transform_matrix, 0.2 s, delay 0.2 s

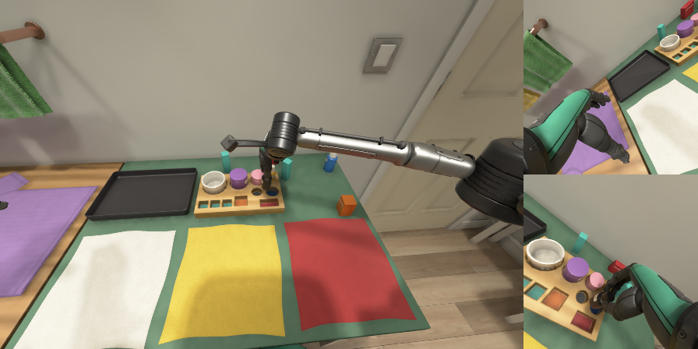R 550 -62 900, 2 -1 -100, 100 0 2, 13, tips 15 32 124, 24 59 125, 7 61 125, -10 42 56, -22 42 51. L 330 432 1009, -1 1 -100, -100 0 1, 96, tips 15 12 123, 21 -106 124, 4 -106 125, -13 -107 122, -28 -104 102. Base. Head -5 36. Camera 149 -7 1282, 71 -7 -70, -9 -100 1
right matrix: -0.004 1.000 0.022 0.550 1.000 0.005 -0.014 -0.062 -0.014 0.022 -1.000 0.900; gripper: 0.013; thumb: 0.015 0.032 0.124; index: 0.024 0.059 0.125; middle: 0.007 0.061 0.125; ring: -0.010 0.042 0.056; little: -0.022 0.042 0.051
left matrix: -0.001 -1.000 -0.007 0.330 -1.000 0.001 0.010 0.432 -0.010 0.007 -1.000 1.009; gripper: 0.096; thumb: 0.015 0.012 0.123; index: 0.021 -0.106 0.124; middle: 0.004 -0.106 0.125; ring: -0.013 -0.107 0.122; little: -0.028 -0.104 0.102
base: 0.000 0.000 0.000
head: -0.087 0.630

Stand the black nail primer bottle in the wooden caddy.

right matrix: -0.005 1.000 0.031 0.552 1.000 0.005 -0.015 -0.032 -0.015 0.031 -0.999 0.890; gripper: 0.000; thumb: 0.015 0.044 0.121; index: 0.023 0.054 0.124; middle: 0.006 0.055 0.123; ring: -0.011 0.042 0.057
left matrix: -0.001 -1.000 -0.007 0.330 -1.000 0.001 0.009 0.432 -0.009 0.007 -1.000 1.010
head: -0.087 0.628
